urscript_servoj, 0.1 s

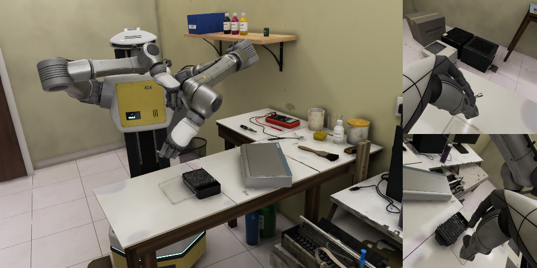R joints 107 35 -66 128 77 -83 87, 450 131 276, 0 0 -100, 83 56 0, 7, tips 17 34 122, 19 67 124, 7 47 80, -11 43 71. L joints 107 57 -100 94 140 -39 23, 660 57 195, -44 -46 -77, -85 50 18, 0, tips 19 -45 123, 20 -57 124, 7 -48 69, -11 -45 61. Torso joints 523. Base. Camera 1689 17 649, -92 15 -36, 19 98 -6
servoj([1.8736, 0.6036, -1.1468, 2.2351, 1.3384, -1.4431, 1.5099]) # right
rq_move(239) # right
set_thumb([0.017, 0.034, 0.122]) # right
set_index([0.019, 0.067, 0.124]) # right
set_middle([0.007, 0.047, 0.080]) # right
set_ring([-0.011, 0.043, 0.071]) # right
servoj([1.8670, 0.9863, -1.7368, 1.6352, 2.4502, -0.6813, 0.3985]) # left
rq_move(255) # left
set_thumb([0.019, -0.045, 0.123]) # left
set_index([0.020, -0.057, 0.124]) # left
set_middle([0.007, -0.048, 0.069]) # left
set_ring([-0.011, -0.045, 0.061]) # left
set_torso([0.523])
set_base([0.000, 0.000, 0.0000])

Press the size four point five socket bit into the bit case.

servoj([1.8789, 0.6045, -1.1421, 2.2271, 1.3472, -1.4444, 1.5025]) # right
rq_move(240) # right
set_thumb([0.017, 0.035, 0.122]) # right
set_index([0.019, 0.068, 0.124]) # right
servoj([1.8515, 1.1320, -1.7151, 1.7761, 2.4633, -0.5960, 0.5782]) # left
set_thumb([0.020, -0.050, 0.121]) # left
set_index([0.021, -0.053, 0.121]) # left
set_middle([0.007, -0.048, 0.070]) # left
set_ring([-0.011, -0.045, 0.062]) # left
set_base([0.000, 0.000, -0.0003])
